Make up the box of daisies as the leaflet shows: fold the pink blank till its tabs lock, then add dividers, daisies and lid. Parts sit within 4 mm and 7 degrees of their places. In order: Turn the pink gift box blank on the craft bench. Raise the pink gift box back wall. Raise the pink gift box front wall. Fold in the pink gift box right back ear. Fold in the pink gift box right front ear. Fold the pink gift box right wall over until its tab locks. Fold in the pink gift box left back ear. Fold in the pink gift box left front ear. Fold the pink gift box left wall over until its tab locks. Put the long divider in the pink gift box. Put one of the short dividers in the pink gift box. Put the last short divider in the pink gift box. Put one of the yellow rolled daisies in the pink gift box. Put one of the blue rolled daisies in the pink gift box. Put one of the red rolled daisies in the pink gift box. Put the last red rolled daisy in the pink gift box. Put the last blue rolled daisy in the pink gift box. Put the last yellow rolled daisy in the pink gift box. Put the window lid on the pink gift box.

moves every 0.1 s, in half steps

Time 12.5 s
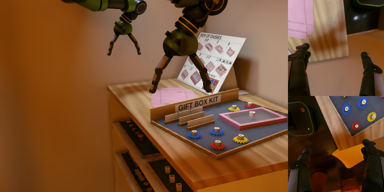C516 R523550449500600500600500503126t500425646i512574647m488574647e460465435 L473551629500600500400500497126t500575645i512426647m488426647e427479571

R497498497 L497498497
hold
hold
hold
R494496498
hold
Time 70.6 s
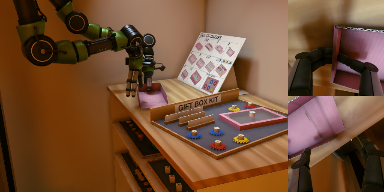C516 R487581563496600500475499403126t500425646i512574647m488574647e411529503 L502598624499597522505522403000t500509626i512491629m488491629e420512612

R411510501491486495500 L516500521500538500500
R407510505491486495500 L516500521500538500500
R420508508493488496500 L513500516500530500500
R448506506 L507500511500520500500
hold
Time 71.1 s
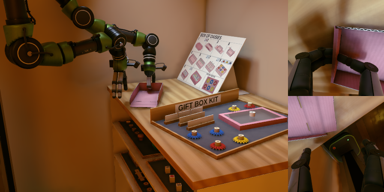C516 R472583564499600495482495402126t500425646i512574647m488574647e401530497 L505598627504598522485522404001t500509627i512491629m488492629e427507615

hold
R496500499
hold
hold
R504532495500498500500t500509500i500492500m500492500 L498504499
R511562491500496500500t500512500i500488500m500488500 L498508499
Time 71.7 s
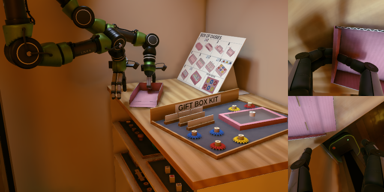C516 R472585563499600495483495402122t500430647i512569647m488569647e400530497 L505598627504598522483522404001t500509627i512491629m488492629e427506615

R520572488i500489499m500489499
R530556489t500509499i500490499m500490499
R545532490t500510499i500489499m500489499
R556514492t500511500i500488500m500488500
R564504502t500510500i500494500m500494500
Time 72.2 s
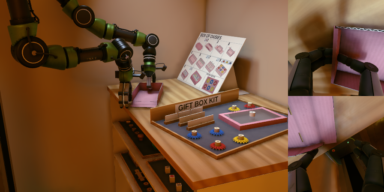C516 R479594562499600495484495401088t500446646i512551646m488551646e404530500 L505598627504598522483522404000t500509627i512491628m488492628e428506615

R567500514t500505500i500495500m500495500
R562500529t500500499i500499500m500499500 L497506500
R553498542t500505500i500494500m500494500 Lt500494498i500511491
R539498553t500512500i500489500m500489500
R524498562t500501500i500499500m500499500
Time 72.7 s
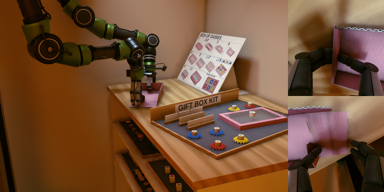C516 R490594568499600495484495401069t500457646i512543646m488543646e415528506 L505599627504598522483522404001t500509626i512491628m488492628e428506615

R504498564i500503500
R490498562t500493500
R475498552t500496500
R468492541t500497500
R475458523m500501500
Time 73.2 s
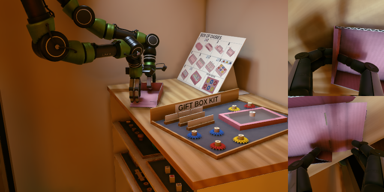C516 R487594579499600494484494401080t500450646i512547646m488547646e418527511 L505599627504598522483522404001t500509626i512492628m488492628e428506615

R493426505t500500499
R528426476t500501500
R557452451
R578478435
R587492427t500501500
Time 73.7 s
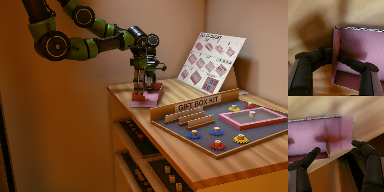C516 R495584573499600495484495401080t500451645i512547646m488547646e420526510 L505599627504598522483522404001t500509626i512492628m488492628e428506615

R590496427
R591498425
R591498425
R586502429
R561530446
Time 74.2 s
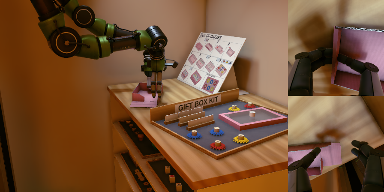C516 R513584559499600495484495401079t500451645i512547646m488547646e430524510 L505599627504598522483522404001t500509626i512492628m488492628e428506615

R531560466
R499568486
R477554496
R456532505
R443516512
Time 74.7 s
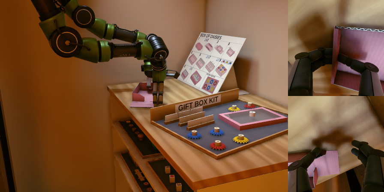C516 R511594556499600495484495401079t500451645i512547646m488547646e431523509 L505599627504598522483522404001t500509626i512492628m488492628e428506615

R437506523
R439502535
R450500547
R462498557
R480498564
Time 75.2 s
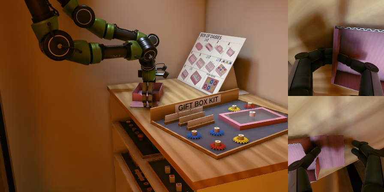C516 R501594564499600495484495401079t500452645i512547646m488547646e424526509 L505599627504598522483522404001t500509626i512492628m488492628e428506615

R496498567
R513500563
R527498554
R539498541
R544490529
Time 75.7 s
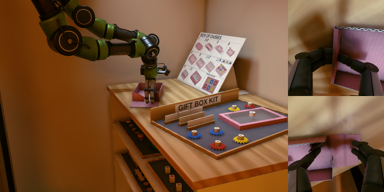C516 R505594575499600495484494401079t500452645i512547646m488547646e430523515 L505599627504598522483522404001t500509626i512492628m488492628e428506615

R530458514
R507424501 Lt500494500i500511493
R472426471503500500500
R445448441506500500500
R425474419507500498500 L497502497
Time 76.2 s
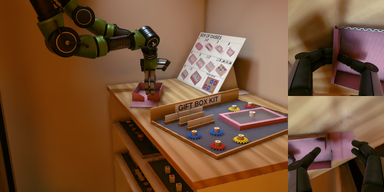C516 R503584571499600497484497401079t500452645i512547646m488547646e428524513 L505599627504598521483522404001t500510627i512492628m488492628e428506615

R421486413508500499500 L498498499
R440492434
R464496462 L497498500
hold
hold
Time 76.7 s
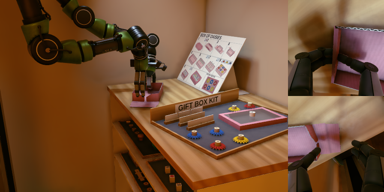C516 R495582562500600500485500401079t500452645i512547646m488547646e415528504 L505598627504598521483522404001t500510628i512491628m488492629e427506615

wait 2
Lt500497499i500506496m500506497
Lt500500499i500501500m500501500
Lt500502500i500499500m500499500
Lt500503500i500497499m500497499
Lt500504500i500496499m500496499
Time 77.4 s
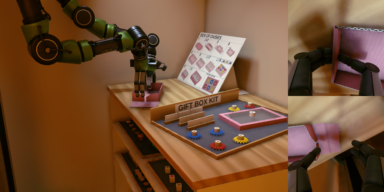C516 R494582561500600500484500401079t500452645i512547646m488547646e415528504 L505598627504598522483522404005t500512627i512490629m488490629e427507615

Lt500508501i500492500m500491500
Lt500511501i500490501m500489501
Lt500508502i500492502m500491502
hold
Li500497501
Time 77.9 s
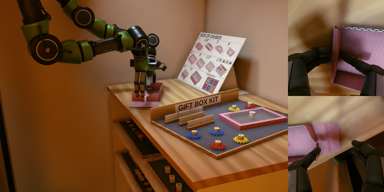C516 R494582561500600500484500401079t500452645i512547646m488547646e415528504 L505598627504598522484522404028t500523629i512479630m488478631e427507615

Lt500501500
hold
L498484499
L498462499
L497440497
L496426499
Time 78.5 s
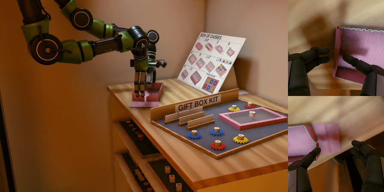C516 R494582562499600500484500401079t500452645i512547646m488547646e415528504 L505593627504598522484522404029t500524629i512478630m488478631e425509614

L497426497499492502500
L497434495496476502500
L497450487492460504500
L494468479489446504500
L493484471486440504500
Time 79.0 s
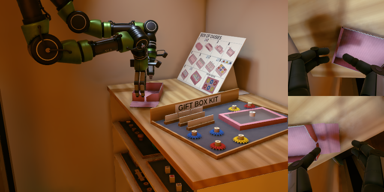C516 R494582561499600500484500401079t500452645i512547646m488547646e415528504 L505582625498598518504518402029t500524629i512478630m488478631e421512614

L493492465485436503500
L494496464485434503500
L492498462485434503500
L492500462485434503500
L494500464485434503500
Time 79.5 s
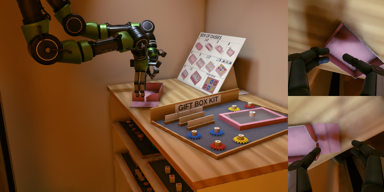C516 R494582561500600500484500401079t500452645i512547646m488547646e415528504 L504582618491599505547509412029t500524629i512478630m488478631e417515613

L491502464485434503500
L493502465485434503500
L491502464485434503500
L491500464486432501500
L491502464486432501500
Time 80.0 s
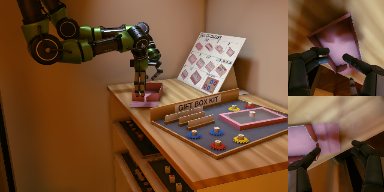C516 R494582561499600500484500401079t500452645i512547646m488547646e415528504 L502582610490599490581503441029t500524629i512478630m488478631e410519610

L491500464486434501500
L491502464485434503500
L491502464485434503500
L493500468486444501500
hold
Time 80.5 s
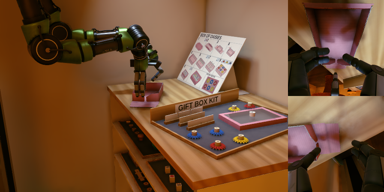C516 R494582561500600500484500401079t500452645i512547646m488547646e415528504 L501583603495597477598500480029t500524629i512478630m488478631e402523607

L496498489496482499500
hold
hold
hold
hold
Lt500506506i500505503m500505503
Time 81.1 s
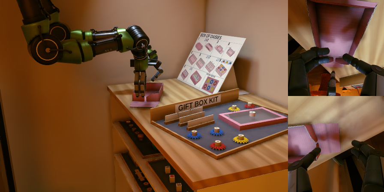C516 R494582562500600500484500401079t500452645i512547646m488547646e415528504 L501583603497597476599500485029t500524629i512478630m488478631e400524607

Lt500503506i500494504m500493504
Lt500510506i500495504m500494504
Lt500512505i500485504m500485504
Lt500513505i500484503m500484503
Lt500511504i500484502m500484502
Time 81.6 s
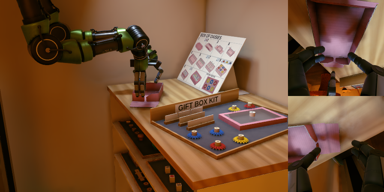C516 R494582561500600500484500401079t500452645i512547646m488547646e415528504 L501583603497597476599500485059t500539639i512463637m488463637e400524607

Lt500510504i500488502m500488502
Lt500510503i500492502m500491502
Lt500510502i500494502m500493502
Lt500510502i500494502m500494502
Lt500510502i500494502m500494502
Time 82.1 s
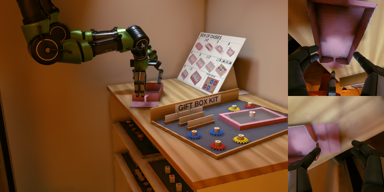C516 R494582561500600500484500401079t500452645i512547646m488547646e415528504 L501583603497597476599500485088t500555644i512451640m488450640e400524607

Lt500510501i500494502m500494502
Lt500510500i500494501m500494501
Lt500511499i500494501m500494501
L498506499t500510499i500494501m500494501
L498536499496500502500t500510499i500495501m500495501
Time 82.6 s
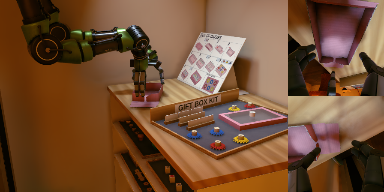C516 R494582561500600500484500401079t500452645i512547646m488547646e415528504 L501583603497597476599500485113t500571643i512442642m488440643e400524607

L498568499493500502500t500509498i500495501m500495501
L498564499t500509498i500495501m500495501
L497542500t500510497i500495501m500494501
Lt500509497i500505505m500495501
Lt500510495i500506505m500498501
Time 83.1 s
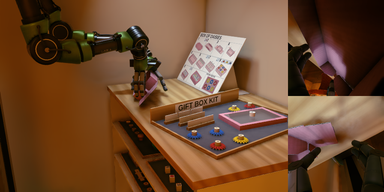C516 R494582561500600500485500401079t500452645i512547646m488547646e415528504 L501592602494596474599502485126t500586639i512427641m488430643e403522607

Lt500511494i500506505m500496500
R498498499 Lt500511493i500506505m500494499
Rt500501500i500499500m500499500 Li500510505m500501501
R497500500507500498500t500505497i500495497m500495497 Lt500479512i500512505m500514504
R500506506515500497500 Li500510505m500514504
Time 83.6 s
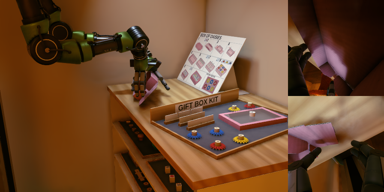C516 R494582562500600501485501401072t500455644i512544645m488544645e415528504 L501592603495596474599501485126t500589639i512423643m488431645e402523607

R504510508522500495500t500507493i500493493m500493493 L498504499i500510504m500511502
R504514508528500495500t500504498i500498500m500498500 Li500509504m500509501
R502518504529500493500t500505500i500497500m500496500 Lt500494502i500510504m500505501
R498522499531500494500t500501499i500499499m500499499 Lt500492503i500514505m500508502
R500524494531500494500t500503499i500497498m500497498 L496498499496502499500t500493503i500515505m500510503
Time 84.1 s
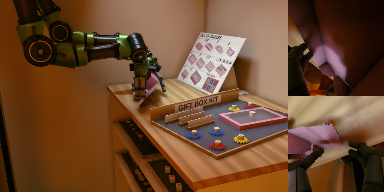C516 R495586563503598520485520403060t500461640i512538642m488538642e412529502 L501592603495596474599501486126t500575645i512423643m488434645e402523607

R498526493531500494500t500505498i500496498m500496498 L496488502491502498500
R499528492531500494500t500507498i500495499m500495499 L497476503488502498500i500514505
R498528490531500494500 L497468503487502500500
R498530496525500495500t500495500i500503500m500504500 L499470502488502498500m500505501
R497534500518500497500t500497500i500502500m500502500 Lt500496501i500505501
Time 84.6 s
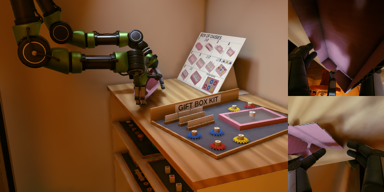C516 R495591562506592539486539409054t500465638i512535640m488536640e408529499 L501587603495595468599500485114t500571647i512436648m488443648e402523608

R500530516t500500499i500500499m500500499 Lt500495501i500503500m500502500
R503518537t500505499i500496499m500496499 Lt500500499i500500499m500501499
R505500541t500505499 Lt500500498i500501499m500501499
R504480532t500495500i500503499m500503499 Li500501499m500502499
R503468521 L498504499502500501500t500498498i500503499m500503499
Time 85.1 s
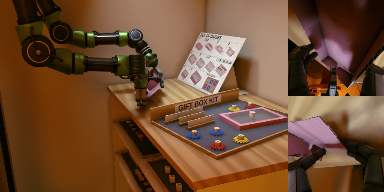C516 R496593568506591541486542410053t500465638i512535639m488535639e411529500 L501587603495594467599500484109t500568646i512439647m488445647e402523608

R500462516498500499500t500494500i500504499m500504499 L497516497506500500500t500497499i500503499m500504499
R500462518494500500500 L498526496508500499500t500496500i500504500m500505500
R502462525492500501500 L497534495510500498500t500494500i500505500m500506500
R504462535492500501500 L497528497510500498500t500494500i500505500m500506500
R505460541 L498518499t500495500i500505500m500505500
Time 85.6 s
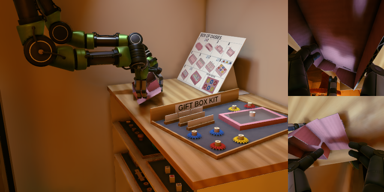C516 R497586573506593537486538409060t500461638i512537638m488538638e412529501 L501592602496596472599500485094t500560645i512446647m488453646e402523608

R505460546500500500500 Lt500502500i500505500m500506498
R507458550508500499500 Lt500503500i500505500m500505496
R507462553515500497500 Li500505500m500506493
R507472550518500497500 Li500505500m500505493
R505482538515500497500 Li500505500m500505493
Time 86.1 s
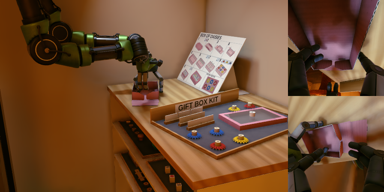C516 R498579583507590543486544411060t500461638i512537638m488538638e415528504 L501593602496596473599500484088t500562645i512453646m488462639e402523607

R502490523 Li500505498m500505493
R499496510 Li500505496m500504493
Li500506493m500504495
Li500505493m500504497
Li500505493m500505499
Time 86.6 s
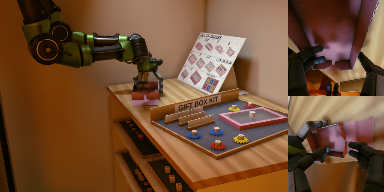C516 R498578585507588546487547413060t500461638i512537638m488538638e415528504 L501593602496596473599500484080t500562645i512462639m488469631e402523607

Li500505493m500505500
Li500505493m500505500
Li500504495m500505500
Li500504497m500505500
Li500504499m500505500
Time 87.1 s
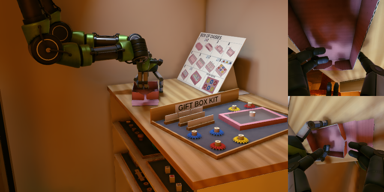C516 R498578585507588546487547413060t500461638i512537638m488538638e415528504 L501593602496596473599500484072t500562645i512469631m488477630e402523607

Li500505500m500505500
Li500505500m500505500
Li500505500m500505500
Li500505500m500505500
Li500505500m500505500
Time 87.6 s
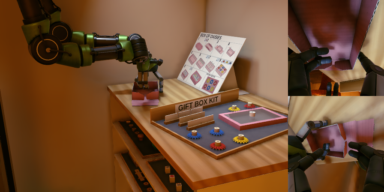C516 R498578585507588546487547413060t500461638i512537638m488538638e415528504 L501593602496596473599500484065t500562645i512477631m488484630e402523607

Li500505500m500505500
Li500505500m500505500
Li500505500m500505500
Li500505500m500505500
Li500505500m500505500
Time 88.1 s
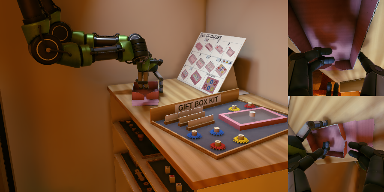C516 R498578585507588546487547413060t500461638i512537638m488538638e415528504 L501593602496596473599500484058t500562645i512484631m488491631e402523607

Li500505500m500505500
Li500505500m500504500
Li500505500
Li500505500
Li500505500
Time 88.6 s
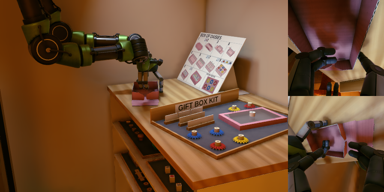C516 R498578585507588546487547413060t500461638i512537638m488538638e415528504 L501593602496596473599500484052t500562645i512491631m488496631e402523607

Li500505500
Lt500497500i500501499m500501499
Lt500493501i500501499m500503499
Lt500495500i500502500m500500501
Lt500495500m500499501
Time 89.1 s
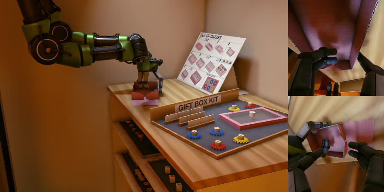C516 R498578585507588546487547413060t500461638i512537638m488538638e415528504 L501593602496596473599500484044t500557646i512495630m488497631e402523607

Lt500496500
Lt500495500
Lt500495500
Lt500496500
Lt500495500
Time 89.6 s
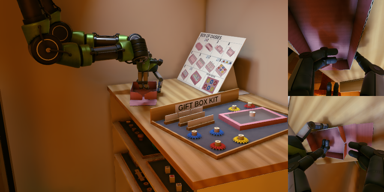C516 R498578585507588546487547413060t500461638i512537638m488538638e415528504 L501593602496596473599500484038t500551646i512496631m488496631e402523607

Lt500495500
Lt500495500
Lt500495498
Lt500495496
Lt500495493
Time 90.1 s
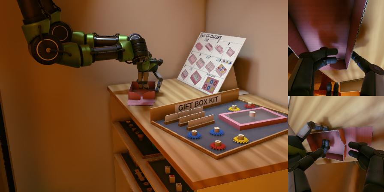C516 R498578585507588546487547413060t500461638i512537638m488538638e415528504 L501593602496596473599500484030t500543643i512496631m488496631e402523607

Lt500495493
Lt500496493
Lt500495493
Lt500495493
Lt500495494
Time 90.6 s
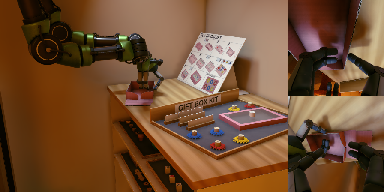C516 R498578585507588546487547413060t500461638i512537638m488538638e415528504 L501593602496596473599500484022t500534632i512496631m488496631e402523607

Lt500495497
Lt500495499
Lt500495500
Lt500495500
Lt500495500
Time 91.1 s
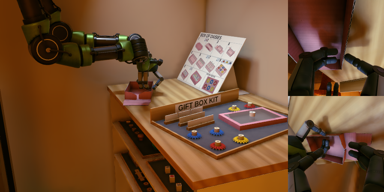C516 R498578585507588546487547413060t500461638i512537638m488538638e415528504 L501593602496596473599500484014t500527630i512496631m488496631e402523607

Lt500495500
Lt500495500
Lt500495500
Lt500495500
Lt500495500
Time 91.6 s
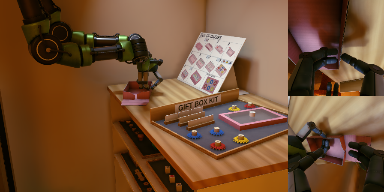C516 R498578585507588546487547413060t500461638i512537638m488538638e415528504 L501593602496596473599500484007t500520630i512496631m488496631e402523607

Lt500495500
Lt500495500
Lt500495500
Lt500495500
Li500495500m500495500
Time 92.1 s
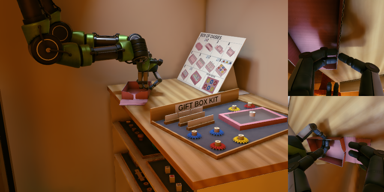C516 R498578585507588546487547413060t500461638i512537638m488538638e415528504 L501593602496596473599500484000t500513630i512495631m488496631e402523607

R479502482494498500500 Lt500507499i500487499m500486499
R449508458487496503500 Lt500513499i500479499m500484500
R423514436482494503500 L497482500i500484500m500486500
R411516425477494502500 L496462499t500505500i500492500
R426512438480494502500 L496442499i500499500
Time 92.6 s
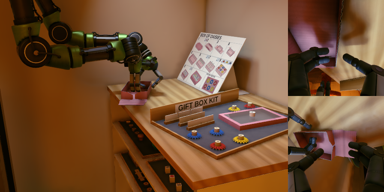C516 R488581575505593538489538408060t500461638i512537638m488538638e407529500 L501590603496596473599500484030t500524629i512476630m488478631e401523607

R453508460 L498432499i500501500
L484440510500498500500
L464456524503496500500
L440482541504494501500
L421506551506492500500
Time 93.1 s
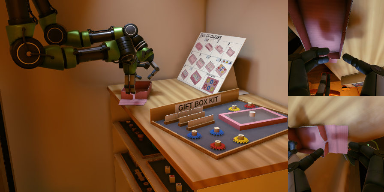C516 R484582571504594534490534407060t500461638i512537638m488538638e402530498 L496581606497597474599500487029t500524629i512477630m488477631e396525607

L429514545
L453512528
hold
L493502505502500501500
hold
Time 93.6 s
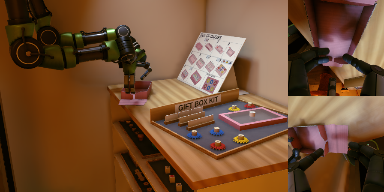C516 R484581572504594534490534407060t500461638i512537638m488538638e402530498 L488583611497597476599500489029t500524629i512477630m488477631e388527607

hold
hold
hold
hold
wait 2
L497498500t500507506i500507503m500507503
